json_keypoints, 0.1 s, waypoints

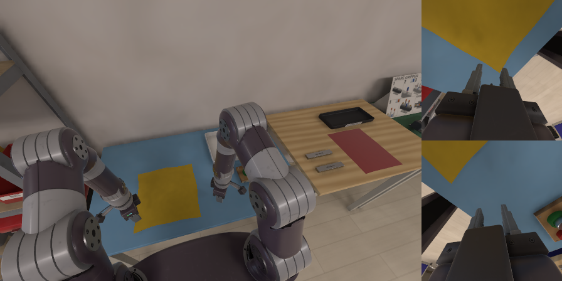R 342 -148 79, 0 -1 -100, 85 -53 1, 42. L 347 231 82, -1 0 -100, -93 -36 1, 42. Base. Camera 19 -19 827, 66 -16 -74, -24 -97 0
{"right": {"points": [341.8, -146.7, 199.3, 316.2, -131.4, 79.0, 368.2, -164.4, 79.6]}, "left": {"points": [348.1, 231.4, 202.3, 318.2, 219.9, 82.6, 376.0, 242.2, 82.0]}, "base": [0.0, 0.0, 0.000]}

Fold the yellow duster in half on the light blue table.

{"right": {"points": [331.8, -106.8, 188.6, 304.1, -95.3, 68.5, 361.0, -118.7, 68.8]}, "left": {"points": [335.3, 234.0, 187.5, 304.0, 226.8, 67.8, 364.3, 240.8, 67.2]}, "base": [0.0, -0.1, 0.000]}
